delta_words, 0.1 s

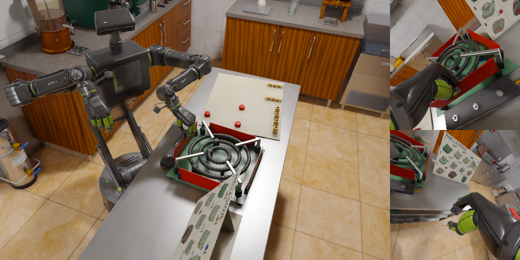R -335 781 913, 0 100 0, 63 0 -78, 24, tips 15 28 125, 23 66 125, 6 66 125, -10 40 66, -22 39 59. L -13 928 1036, 6 100 -6, -88 8 47, 0, tips 15 -41 124, 23 -54 125, 7 -53 125, -10 -43 56, -22 -42 51. Base. Camera 1948, 2 65 76, 100 -3 0

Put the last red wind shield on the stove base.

R right 0 tipaway 0 open 1t499500500i500500500m500500500r500500500l500500500 L left 1 down 1 away 2 tipaway 0t500483493i499508497m499509495r500501500l500500500 B500500500
